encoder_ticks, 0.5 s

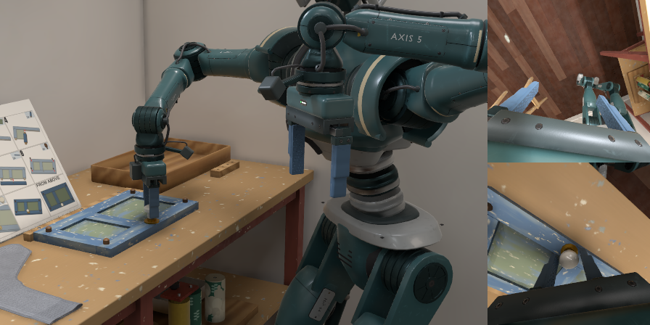R joints 85 68 -108 120 -103 72 57, 363 -289 50, 0 0 -100, 4 100 0, 42. L joints 12 109 6 122 115 -96 32, 310 379 303, 0 0 -100, 0 -100 0, 110. Torso joints 417. Base. Camera 788 1228 583, -38 -89 -26, -92 39 1
3017,2824,824,3417,875,2867,2696,42,2183,3283,2119,3434,3360,961,2414,110,417,0,0,2048

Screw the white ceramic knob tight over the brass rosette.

3038,2819,800,3415,879,2858,1929,42,2184,3281,2117,3435,3358,962,2414,110,417,0,0,2048
